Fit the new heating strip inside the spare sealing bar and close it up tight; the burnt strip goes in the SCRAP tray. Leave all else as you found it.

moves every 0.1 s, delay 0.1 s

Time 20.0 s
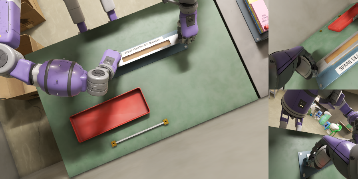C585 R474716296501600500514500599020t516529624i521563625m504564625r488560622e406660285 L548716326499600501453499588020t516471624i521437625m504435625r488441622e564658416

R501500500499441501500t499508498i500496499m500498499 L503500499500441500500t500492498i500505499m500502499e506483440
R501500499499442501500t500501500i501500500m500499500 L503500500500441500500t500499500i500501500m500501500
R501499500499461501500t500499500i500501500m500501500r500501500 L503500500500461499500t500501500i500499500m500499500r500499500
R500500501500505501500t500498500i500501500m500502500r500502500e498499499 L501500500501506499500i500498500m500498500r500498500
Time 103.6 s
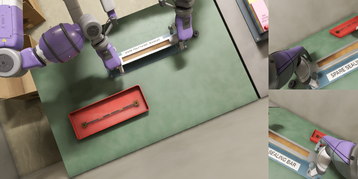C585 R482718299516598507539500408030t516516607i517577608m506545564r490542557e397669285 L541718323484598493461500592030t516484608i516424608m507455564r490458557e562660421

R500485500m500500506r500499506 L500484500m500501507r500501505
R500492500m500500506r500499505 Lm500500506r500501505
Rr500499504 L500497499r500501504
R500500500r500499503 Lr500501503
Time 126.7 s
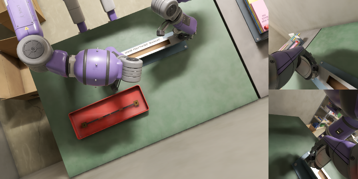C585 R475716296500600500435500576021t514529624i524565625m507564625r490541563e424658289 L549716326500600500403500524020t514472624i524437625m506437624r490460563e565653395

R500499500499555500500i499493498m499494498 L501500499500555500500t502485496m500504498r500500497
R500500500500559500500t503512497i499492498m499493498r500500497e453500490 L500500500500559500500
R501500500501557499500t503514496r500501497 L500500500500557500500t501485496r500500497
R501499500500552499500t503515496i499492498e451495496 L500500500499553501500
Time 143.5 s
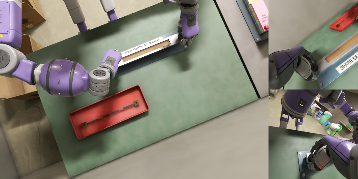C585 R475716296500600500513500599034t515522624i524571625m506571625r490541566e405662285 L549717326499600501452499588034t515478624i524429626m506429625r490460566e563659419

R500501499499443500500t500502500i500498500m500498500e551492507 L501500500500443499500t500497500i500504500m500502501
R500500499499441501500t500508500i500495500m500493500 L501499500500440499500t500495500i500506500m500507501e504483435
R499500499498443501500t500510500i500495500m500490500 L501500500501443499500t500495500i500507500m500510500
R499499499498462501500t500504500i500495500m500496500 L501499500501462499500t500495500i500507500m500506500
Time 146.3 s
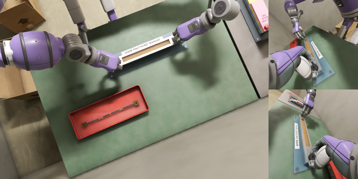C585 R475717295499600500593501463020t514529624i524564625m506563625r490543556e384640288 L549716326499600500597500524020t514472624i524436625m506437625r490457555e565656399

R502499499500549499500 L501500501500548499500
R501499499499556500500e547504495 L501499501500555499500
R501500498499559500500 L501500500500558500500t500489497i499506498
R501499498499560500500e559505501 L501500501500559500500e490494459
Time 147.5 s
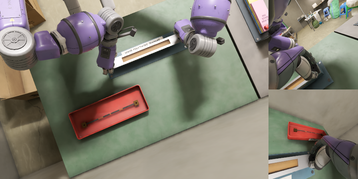C585 R475717295501600500482500402026t513525624i523566625m506565624r490543556e419642289 L549716327500600501543500410025t513474624i524435625m506434625r490457555e559652371

R500499501500441501500t501497500r500498506 L499499500500441500500r500501505
R499500501500441500500i500503501m500504501r500498508e443501498 L500500500499441500500t501502500r500501505
R500499500500441500500t501500501 L500500500499441500500t501500500m501499500r500501505
R499499500500444500500r500500504e454497505 L500500500499444500500m501499500r500501505e508503549
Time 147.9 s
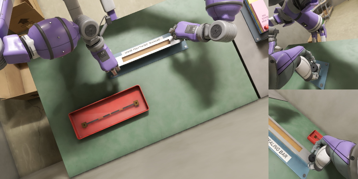C585 R475717295499600500570500428034t514522624i523571625m506570625r490540563e392640287 L549716326501600501599499483033t514478624i524429625m506430625r490458561e564655389

R500500499500451500500 L500500499499451501500r500501505
R500500499501457500500r500500502 L500500499499458501500
R500501499501462500500t500506500i500495500m501496500e496483506 L500500500500462500500t501495500i500504500m500504500r500501502
R501499498500467499500i500494500m501495500e499490503 L500499500500466500500i500510500m500510500
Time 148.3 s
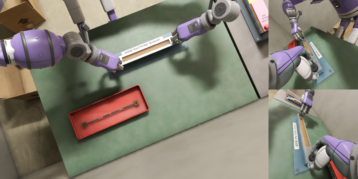C585 R475717296499600500599501484032t515523625i523570626m506570625r490541566e384636289 L549716326500600501589499545032t515477624i524430625m507429625r490459566e565656405

R501499498500471499500t500506500i500494500e497509498 L500500500499470500500i500505500m500507500
R501500499500472500500t500501500i500494500m500495500e492530493 L500500500499473500500t500496500i500505500m500505500
R501500500500475500500m500495500e494538492 L500500500500476500500t500499500i499502500m500501500
R500500501500484500500t500507498i500497499m500498499 L500500500500485500500t501492498i499505499m500504498r500500499
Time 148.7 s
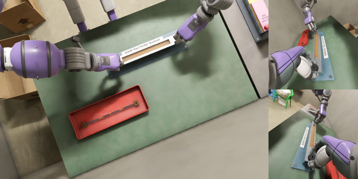C585 R475716295500600499598500519024t515526625i524564626m507564625r490541566e383640288 L549716326500600500568499574023t514473624i524435626m507435626r490460566e564658413

R500500500t501516496i499495498m499497498r500500497 L500500500499494500500t503484495i498508497m499508496r500500497
Rt501518495i499494498m499497498 Lt503480494i498510497m499510496
Rt500516496i499494498r500500497 Lr500500497
R501500500500502500500t501520494i499491497m500494498r500500497 L500500500500503500500t503478493i499512497m500511496r500500497
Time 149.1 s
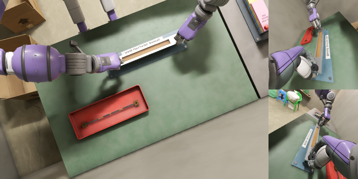C585 R475716295500600499596500528020t516528624i524564626m506563624r490541563e382647287 L549716326500600500561500580020t514472624i523437625m506437625r490460563e563658416

R501500500500513500500t501524492i498489496m500492497e502482503 L501500500501514500500t504476492i498512496m500512496r500500497
R501500500500524500500t502526491i498488496m500491496r500500497 L500500500501524500500t504475491i498513495m500512495r500500497
R501499500500530500500t502527490i498487496m500491496r500500497e501483504 L500500500500530501500r500500497
R501499501500532500500t504527491e497506500 L500500501500533501500t502475491
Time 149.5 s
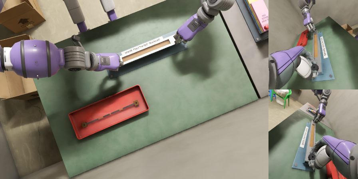C585 R475717295499600500600501502019t513529624i524563625m506562624r490541560e383640289 L549716326500600500580500560019t516471624i524436625m507438625r490460559e565657410

R501500500500538500500i498488496r500501497e495528495 L499500501501538500500i498515495r500499498e502493465
R501499499499543499500e503531493 L499500502501541500500e501491477
R501499499499549499500 L500500502500547500500
R501499499499555499500t508527490m499490496r500501499 L500500502501555500500t500476491r500499499e494494451
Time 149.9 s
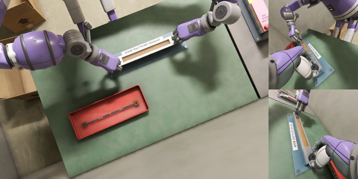C585 R475717296499600500584501446018t511529624i524562625m506563624r490542557e384650286 L549716326500600499600500506019t517471624i523436625m506438625r490459558e565655395

R501499498499558499500 L500500502501559499500
R500499499499559499500e557500498 L501500503501559499500e490493455
R500499499499549500500 L502500503501549500500t498476492m499509496r500499499
R501499499498534501500t512526491i497488496r500501499e536500502 L502500502501534500500
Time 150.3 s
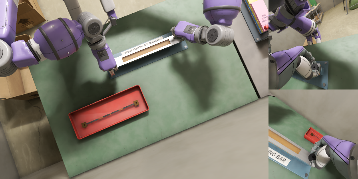C585 R475717295500600501522501402017t508530624i524562625m506562624r490542556e404651285 L548716326499600500575500434018t520471624i524436625m506439624r490458557e561653377

R501498500499524500500t515526491 L502500502501524499500
R501498500499521500500e522497504 L502500502501521499500t493476491
R501500500500494500500t517526491i497487495e496500500 L501500500500494500500
Lt491477491
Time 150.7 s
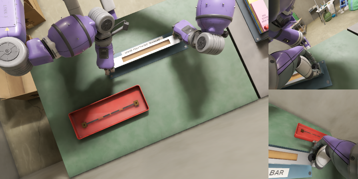C585 R474717295500600500504500400016t508530624i524562625m505561624r490543555e409651286 L548716326499600500561501421017t521470624i524436626m505440624r490457556e560653374

Rt518526490m500492497
hold
R502500500
Rt516526490i497485494m500493497 L500500501500508500500t492477491
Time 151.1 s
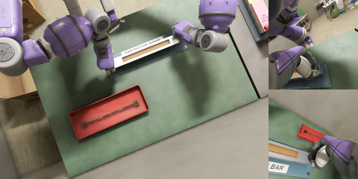C585 R474717295500600500511500401017t510530624i524563625m505561624r490543555e407652285 L548716326499600500567501426018t518471624i524437625m505439624r490457556e561654375

L501500502500528499500
L501500502500545498500e494493486
R500500500 L500500500500496500500
Rt517526490i497484495
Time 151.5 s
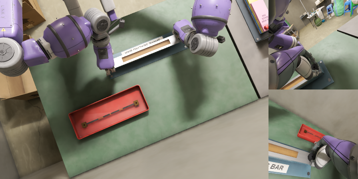C585 R474717295500600500511500401017t511530624i524564625m505560624r490543555e407652285 L548716326500600500546500411018t517471624i524436625m505440624r490457556e560653372

Lt492476491i498514496
hold
hold
R503499500t514522492i498485495m500495498 L500500500500517500500
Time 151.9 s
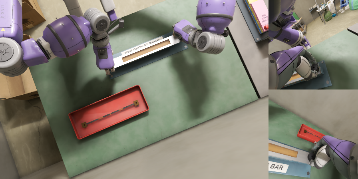C585 R474717295500600500511500401017t512530624i523564626m505560624r490543555e407652285 L548716326499600500558500418018t513471624i524437626m505438625r490457556e561654374

R505498499t506509498i499493498m500498499 L500500501500530499500t498482494i498509497m501507497
R505497499t500499500i500501500m500501500 L500499501500524499500t499494498i500503499m500502499
R504496500t500499500 L502499501500510499500t503502501i500500499m500498501
R503492500500500500500t501499500i500503500m500502500 L503498501t503503501i500500499m500497501
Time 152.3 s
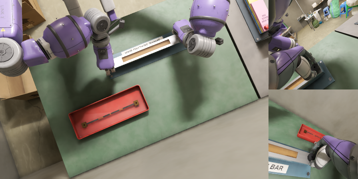C585 R474716295500600500511500401020t510528624i524565626m505561624r490543555e407651285 L548716326499600500533500406018t511471623i524436626m505440624r490457556e559654371

R502486500t502502500i500501500m500500499 L503497501t502503500i500499500m500496500
R502474500t502500499i500503500m500501499 L502493501i500498500m500497499
R501464500t502493500i500507500m500508501r500499503 L501487500t501502499m500498499e500492501
R500457500t502487500i500512500m501515502r500499505 L500475500t501507500i500492500m500492500r500501503
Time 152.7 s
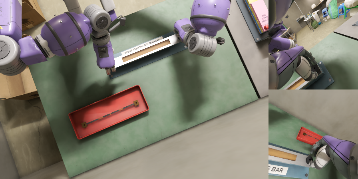C585 R475706295500600500511500401025t513526624i523569626m505564624r490543556e406646286 L549713327500600500532500405025t513474623i524434625m505435624r490457556e560652372

R499457500t502484501i500516500m501519502r500499505e496487503 L500465500t502512501i499487500m501487501r500502506e498480503
R500467500t501483500i500517500m501520501r500499505e496481505 L500459501t502516501i499483500m501482501r500503507e496473503
R500478500t501486500i500513500m500515500r500499505 L500457500t501517501i499482500m501482501r500501506e492464502
R500488500r500499504 L500465500i500487500m500486500r500500504e491467500
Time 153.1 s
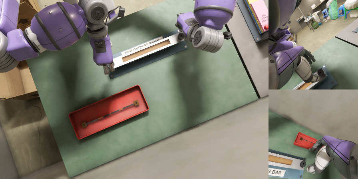C585 R475692295500600500511500401066t514507625i524588626m506587626r490541563e404638288 L549697327500600500532500405058t515490625i524416626m506417626r490460563e558641373

Rr500499503 L500477500t500507500m500492500e493477500
Rm500501500r500499502 L500490499r500500502e496489500
hold
L500500500
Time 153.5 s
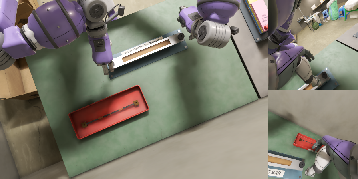C585 R475691295500600500511500401073t515503624i524590626m506591625r490540566e404637288 L549691326500600500532500405073t515497625i524409626m506409626r490460566e556635373

hold
hold
hold
hold
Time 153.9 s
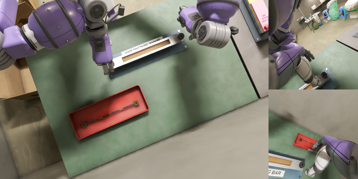C585 R475691295500600500511500401073t515503624i524590626m506591625r490540566e404637288 L549691327500600500532500405073t515497625i524409626m506409626r490460566e556635373

hold
hold
hold
hold
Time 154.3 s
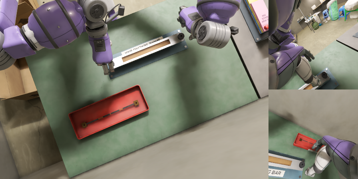C585 R475691295500600500511500401073t515503624i524590626m506591625r490540566e404637288 L549691327500600500532500405073t515497625i524409626m506409626r490460566e556635373

done
